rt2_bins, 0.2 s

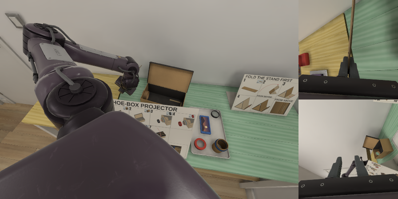R 583 -189 1173, 15 99 1, 0 1 -100, 32. L 271 581 892, -1 60 -80, 38 -74 -56, 3. Base. Head 54 54. Camera 101 60 1498, 34 48 -81, 81 -59 0

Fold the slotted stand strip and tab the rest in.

0 127 130 131 127 126 130 181 131 130 167 104 113 124 255 128 128 128 128 128
